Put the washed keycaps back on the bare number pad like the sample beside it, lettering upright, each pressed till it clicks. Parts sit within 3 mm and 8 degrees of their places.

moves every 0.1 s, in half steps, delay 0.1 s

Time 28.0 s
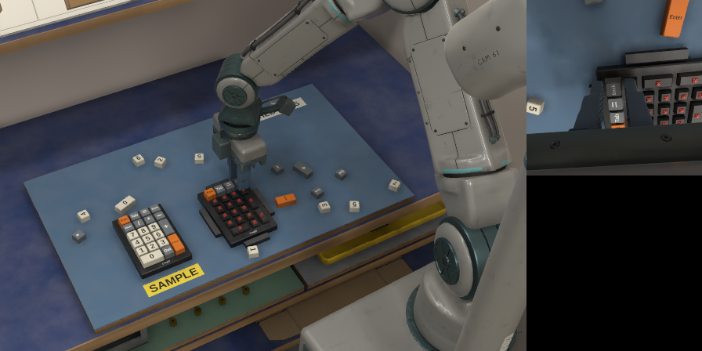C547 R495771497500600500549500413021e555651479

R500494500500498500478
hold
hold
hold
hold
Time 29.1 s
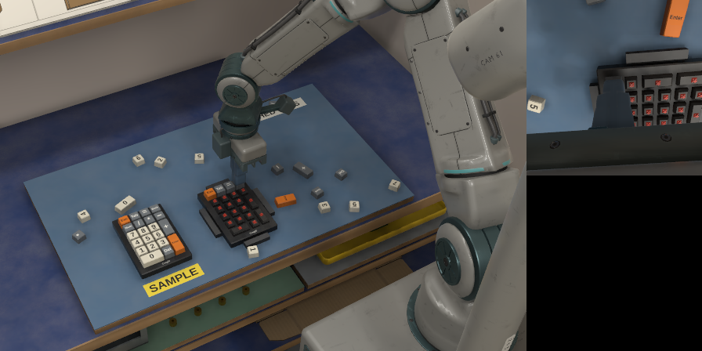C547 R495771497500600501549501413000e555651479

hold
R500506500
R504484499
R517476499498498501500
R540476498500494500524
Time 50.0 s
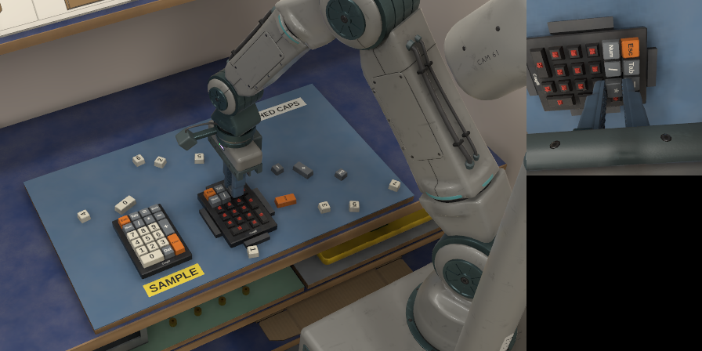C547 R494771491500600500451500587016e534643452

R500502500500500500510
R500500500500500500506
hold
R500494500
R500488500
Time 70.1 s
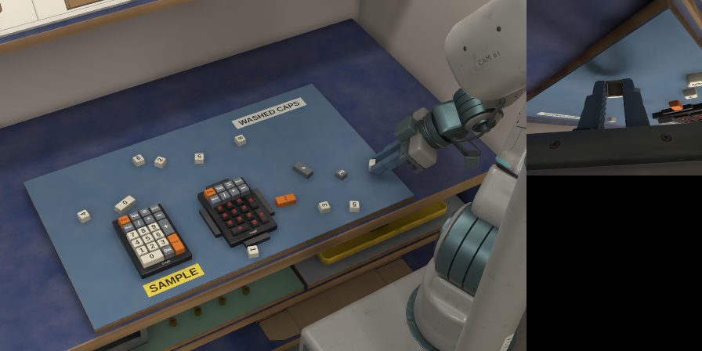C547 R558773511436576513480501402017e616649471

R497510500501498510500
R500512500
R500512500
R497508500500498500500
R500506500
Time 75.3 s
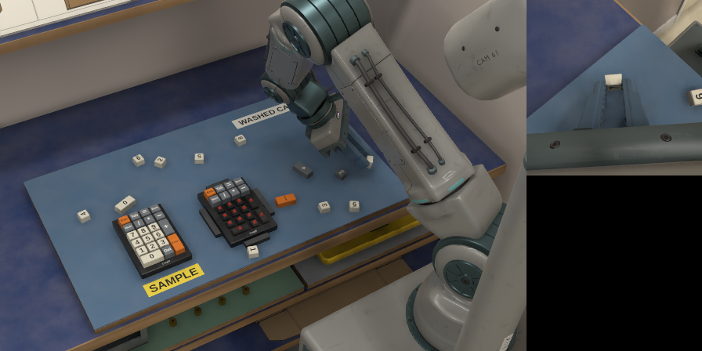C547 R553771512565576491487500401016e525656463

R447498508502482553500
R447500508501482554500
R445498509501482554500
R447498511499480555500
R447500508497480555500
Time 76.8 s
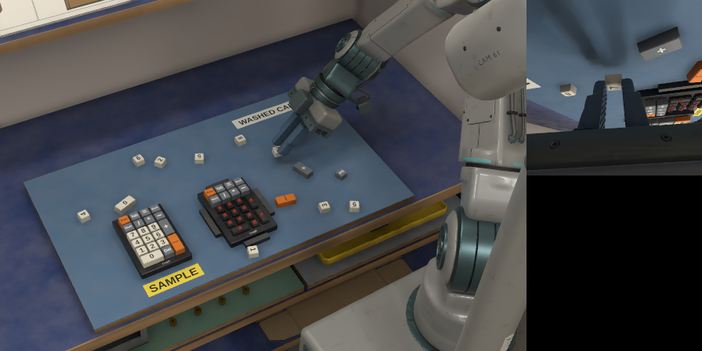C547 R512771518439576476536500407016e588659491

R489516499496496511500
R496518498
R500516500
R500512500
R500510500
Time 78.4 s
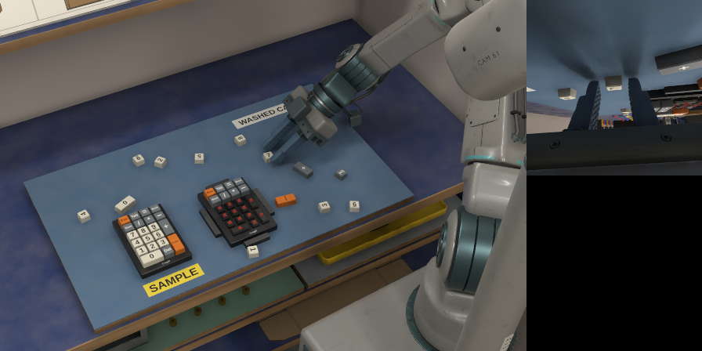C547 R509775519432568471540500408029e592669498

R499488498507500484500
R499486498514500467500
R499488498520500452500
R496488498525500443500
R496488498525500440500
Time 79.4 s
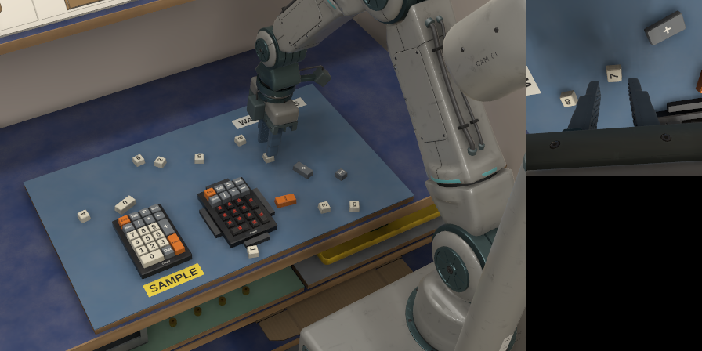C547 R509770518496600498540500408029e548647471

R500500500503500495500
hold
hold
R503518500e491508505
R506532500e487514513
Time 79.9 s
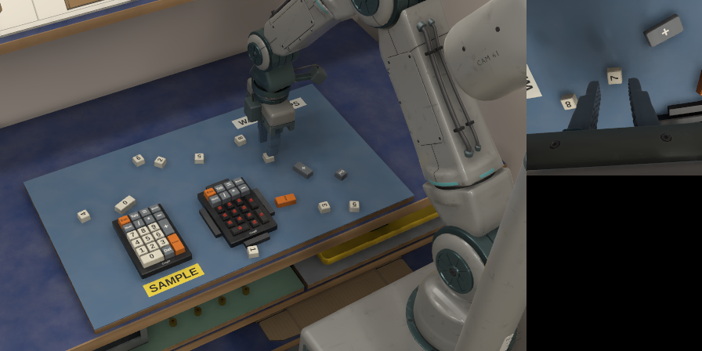C547 R509771519500600500539500408029e544647469

R504534502e489516515
R503524500e493512511
R500514500e497508505
R499504498500500500471e500502503
R500500500
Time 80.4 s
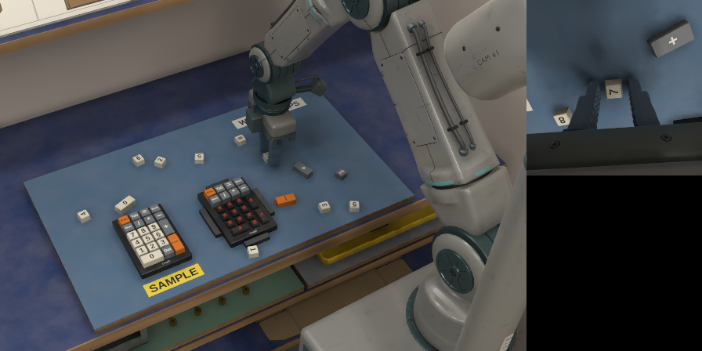C547 R509777519500600500539500408024e542651471

hold
hold
R500496500
R500482500
R499466498
R493458488500498500500
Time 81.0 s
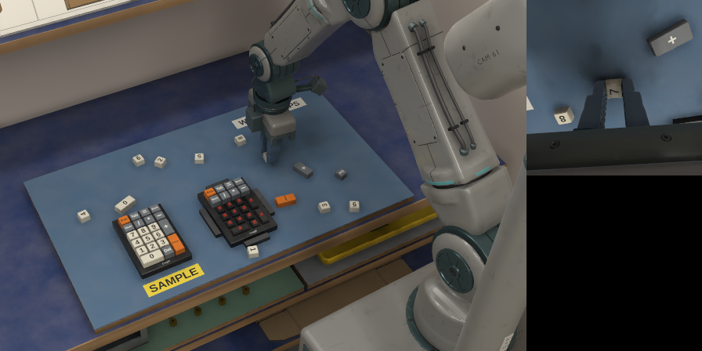C547 R510776519500600500539500408016e542650471

R484460472
R467468445500496500500
R453480419498494501500
R443490404498492501500
R439496400500492500500
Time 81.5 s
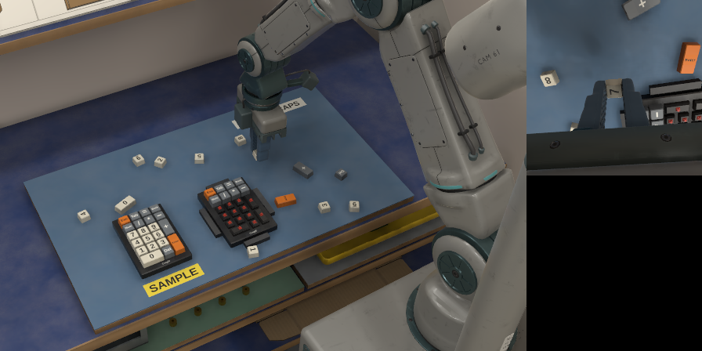C547 R503767508500600500542500409016e543644462

R441500401499492498500
R445504410499492498500e470496455
R460510434498494501500
R475512458
R489508481
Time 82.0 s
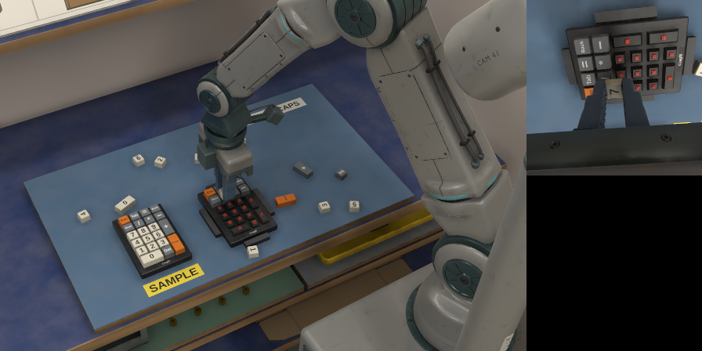C547 R489767485500600500548500412016e536642450

hold
hold
hold
R501508502
R501516502502498499500
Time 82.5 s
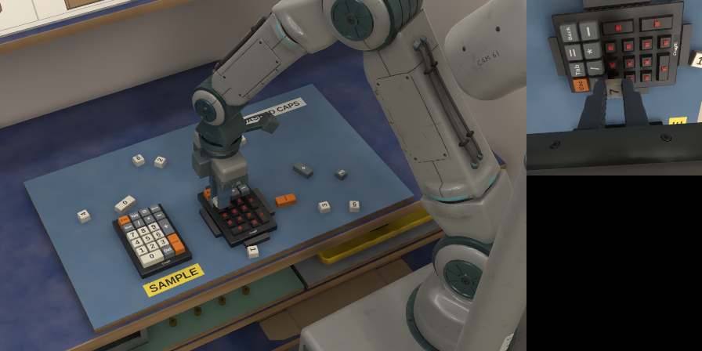C547 R488768482499600500548500412016e535642450

R501516502
R500512500
hold
R500502500500500500510
R500500500500500500506
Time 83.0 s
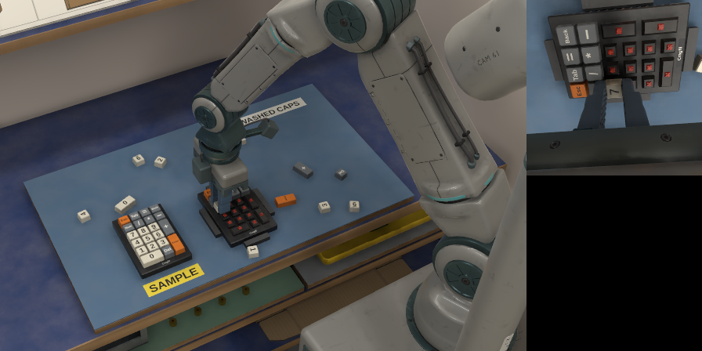C547 R488771482500600500549500413016e533644451

hold
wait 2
R501494502
R501488502
R500488500
R499492498500500500478
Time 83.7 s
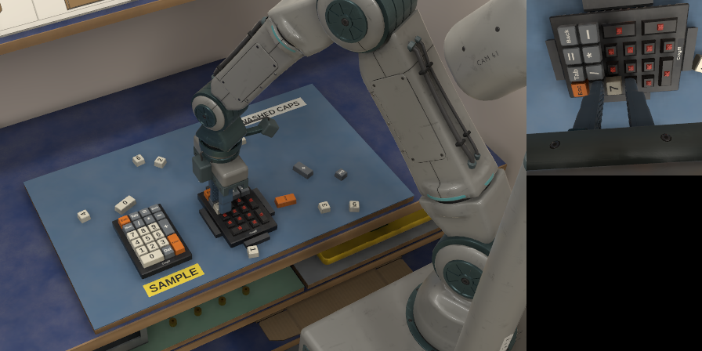C547 R488770482500600500549500413022e534643450

hold
hold
hold
R500502500
R500510500
R500518500
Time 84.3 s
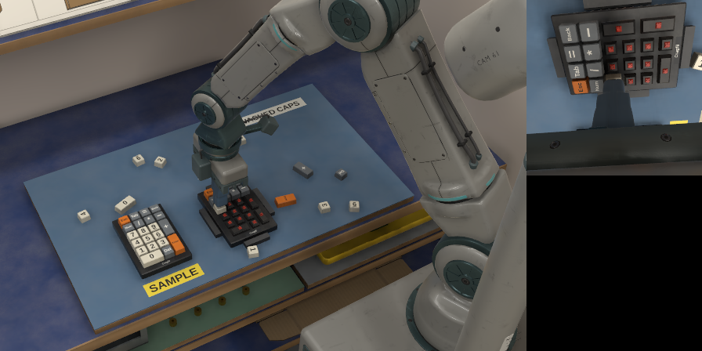C547 R488770482500600500549500413000e534643450

R501526502
R501528502
R501532502
hold
hold
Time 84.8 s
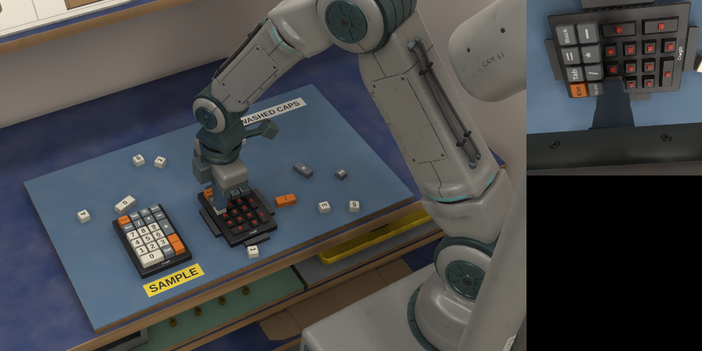C547 R488772482499600501549501413000e533644451

R500504500
R500484503
R503474513
R507476528500500500528
R509488555
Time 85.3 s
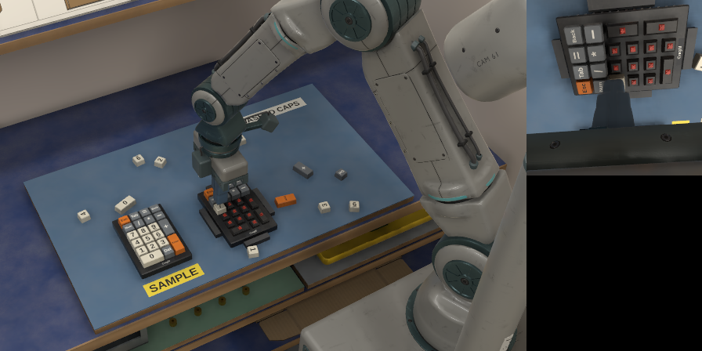C547 R488768484500600500549500413000e535643451

R513498581500498500500
R518500597
R518500602501498502500
R518500605500498500500
R518500605500498500500
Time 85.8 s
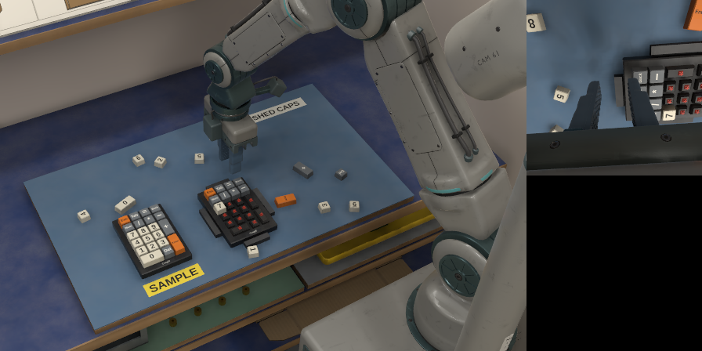C547 R492768506500600500550500414028e537646461

R517506601500498500500
R515512589
R511516566501498502500
R506514542
R503508519
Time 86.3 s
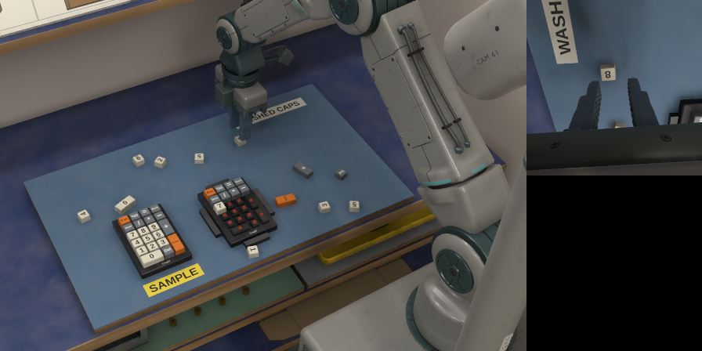C547 R495770529500600499552500414028e539655474

R501504504502500499500
hold
hold
R501514502e491506502
R503528500e488514507
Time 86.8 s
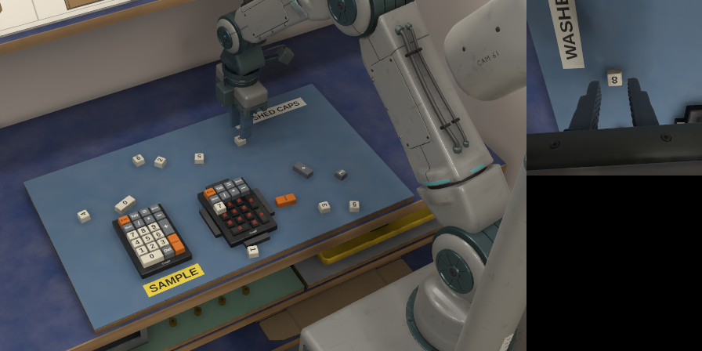C547 R496771530500600500552500414028e538657476

R502532499e491514508
R500524500e494512508
R500512500e495508504
R500504500500498500472
hold
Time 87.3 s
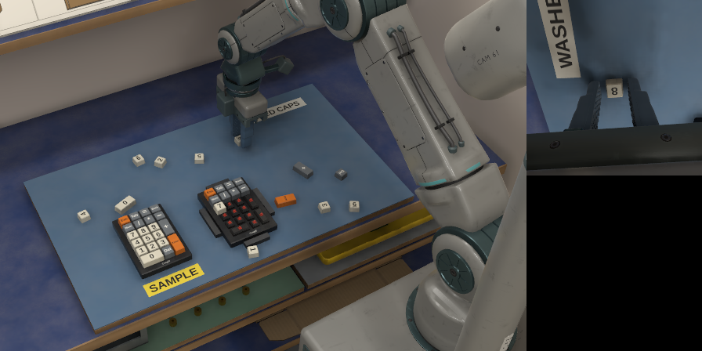C547 R496777530500600500552500414028e536660477

R500500500500500500500
hold
R500498500
R500482500
R500466497500502500500
R500458487500512500500
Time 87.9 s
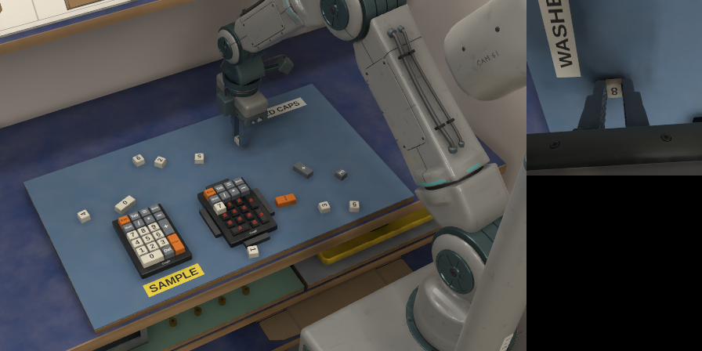C547 R496776530500600500552500415016e536659477

R498462473500528500500
R495470447498552501500
R494478424498576501500
R491488408500592500500
R490496401499598498500
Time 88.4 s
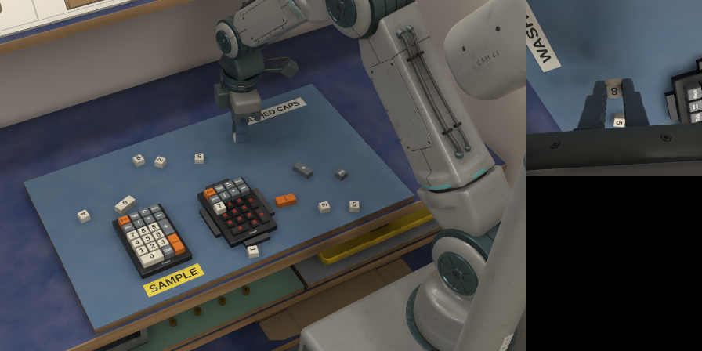C547 R495767520499600500519500402016e536651467

R490500401497602500500
R490500401498602501500
R493502404498598501500e480480423
R492504413498588501500
R494508437498566501500
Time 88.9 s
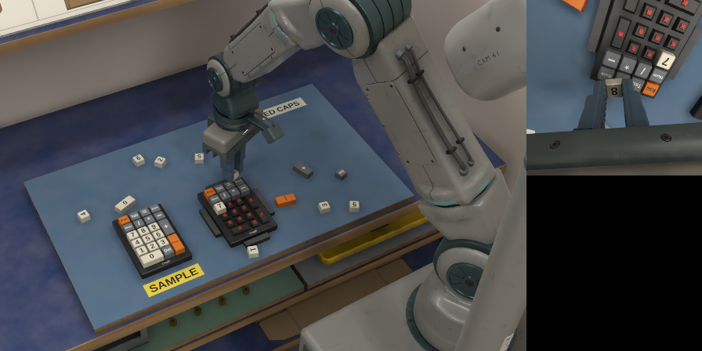C547 R493767494500600500435500424016e531643447

R496512461500542500500
R499510483499520498500
hold
hold
hold
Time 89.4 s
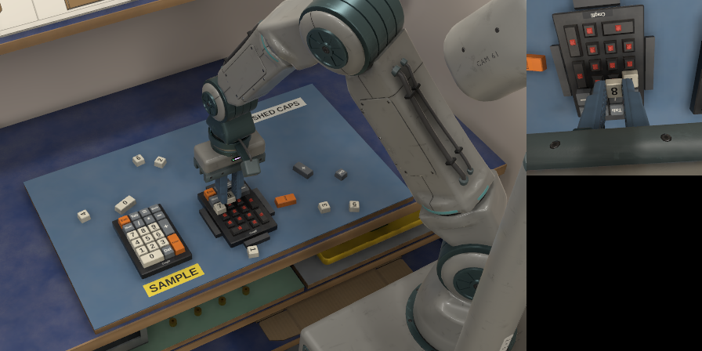C547 R492769485500600500413500451016e528643440

R500506500
R500514500
R500516500
R500512500
R502506499
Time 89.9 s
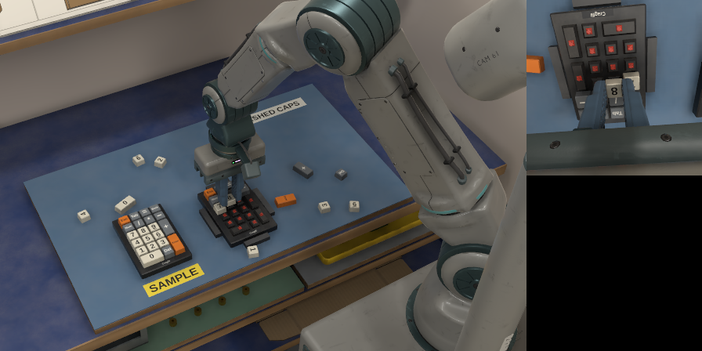C547 R492771485500600500413500451016e527644440

R502506499500498500510
R502506499500498500506
hold
R500494500
R500488500
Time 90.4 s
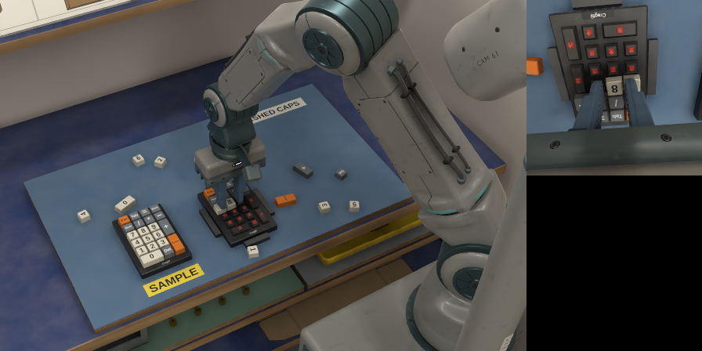C547 R492771484500600500413500451022e527644441

R498488501
R500494500500500500478
R500498500
hold
hold
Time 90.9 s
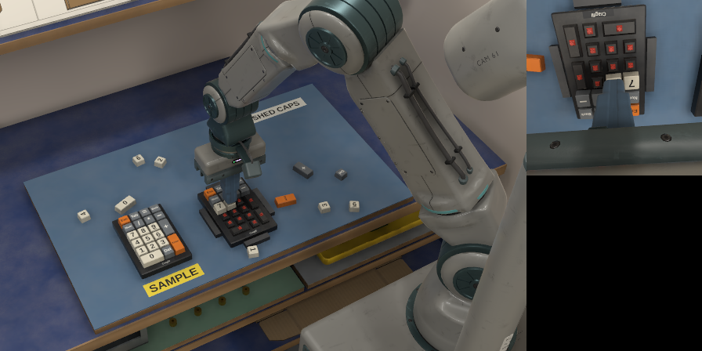C547 R492770485500600500413500451000e528643440

hold
R500508500
R500518500
R500528500
R501528502
R501530502
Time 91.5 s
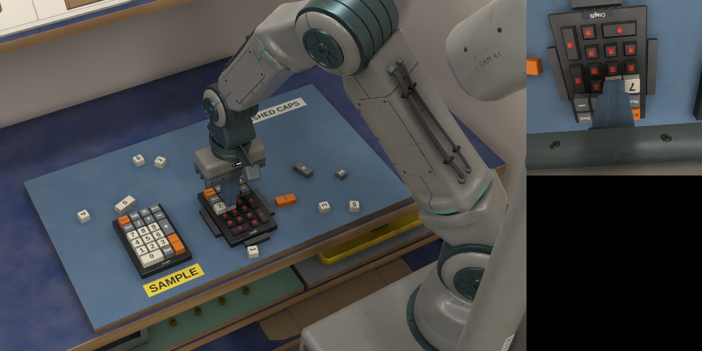C547 R492772484499600500413500451000e527644441

hold
hold
R501504502
R498484501
R489474509
R476474518501498502528
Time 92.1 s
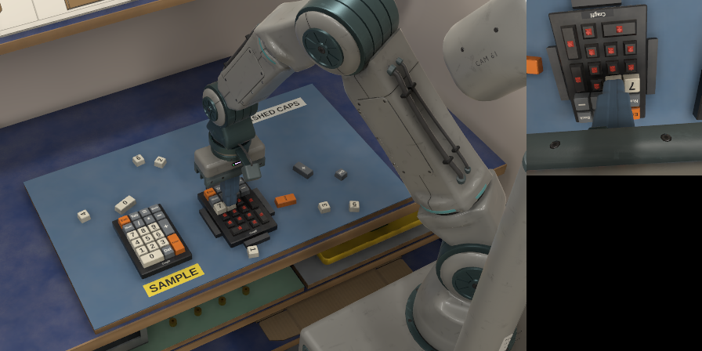C547 R492771485500600500413500451000e527644441

R450488537501496502500
R427498550504494502500
R412500560505494503500
R406500566505492503500
R406500568505492503500
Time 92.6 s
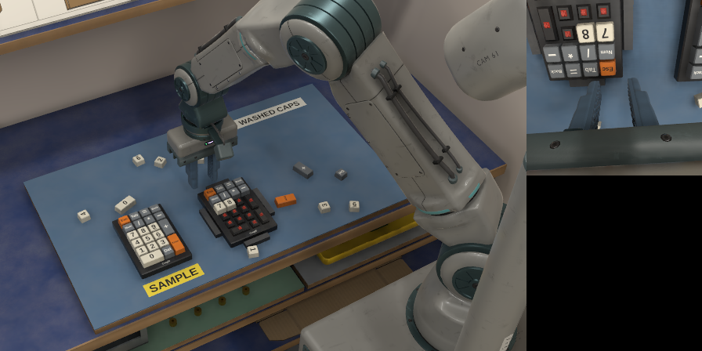C547 R477768495499600502415500447028e521649444

R405500567505492503500e451562528
R409504563505494503500
R417512557504494505500
R439516543504494505500
R463514528
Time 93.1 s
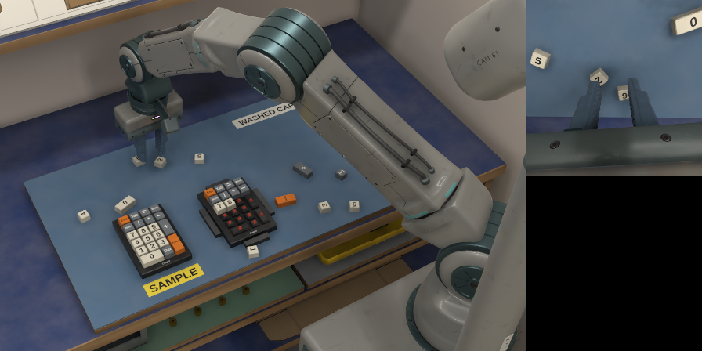C547 R453769511496600506419500442028e509666453

R482508513
hold
hold
hold
hold
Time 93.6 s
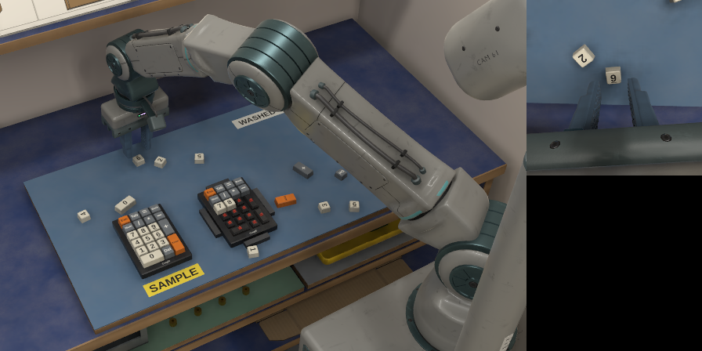C547 R448771515495600507419500441028e507672455

R502516499
R503530500
R501532502
R500524500
R502512499
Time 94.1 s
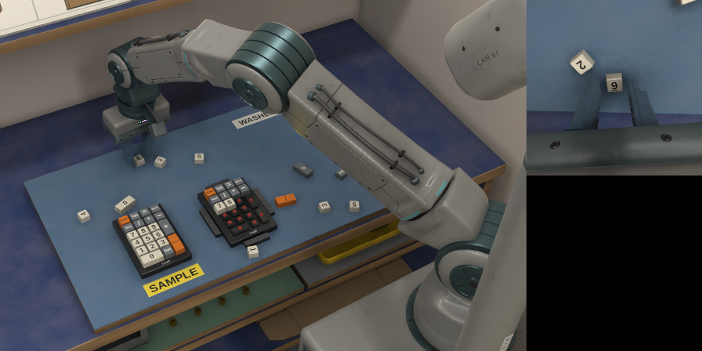C547 R448776515495600507419500441028e506674456

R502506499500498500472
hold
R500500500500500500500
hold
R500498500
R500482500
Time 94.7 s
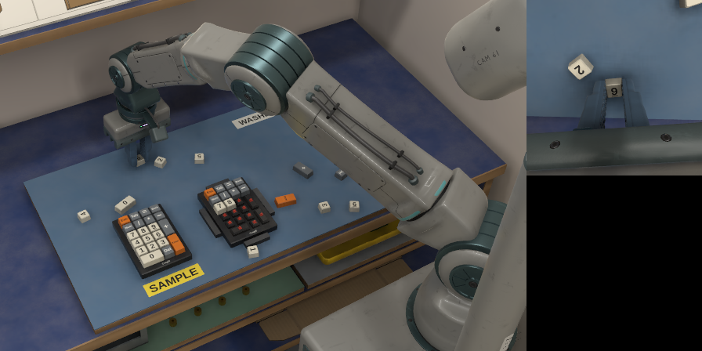C547 R448777515495600507420500440016e506674456

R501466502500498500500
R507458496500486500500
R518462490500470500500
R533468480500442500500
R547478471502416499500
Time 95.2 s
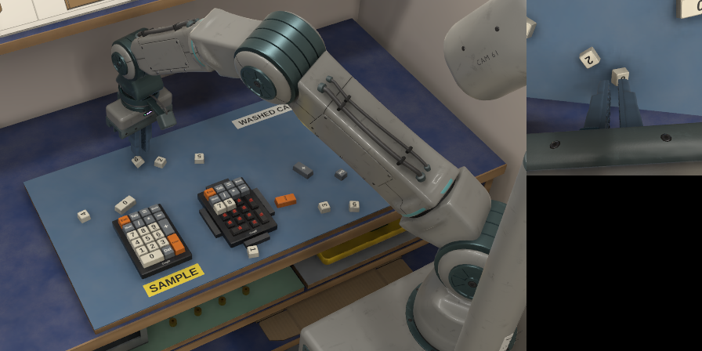C547 R451769514493600506430500429000e509669456

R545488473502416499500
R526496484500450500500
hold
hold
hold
